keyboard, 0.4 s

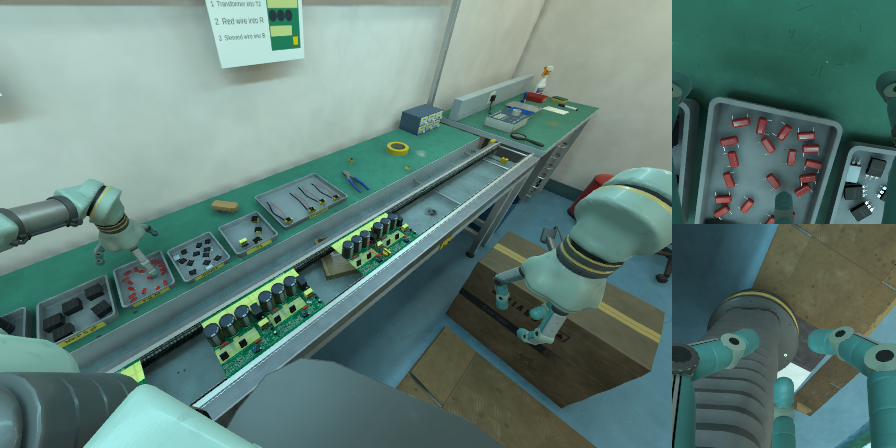R 334 407 217, 0 100 1, 65 0 -76, 44, tips 0 -31 146, 26 15 146, -26 15 147. L -554 570 474, -22 96 17, 14 -14 98, 142, tips 0 82 147, 71 -41 146, -71 -41 146. Base. Head 22 42. Camera 686, 2 67 74, 100 -3 0

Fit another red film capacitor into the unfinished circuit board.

L> a1 r5 x12 thumb 0 -11 0 index -10 7 1 middle 10 6 1
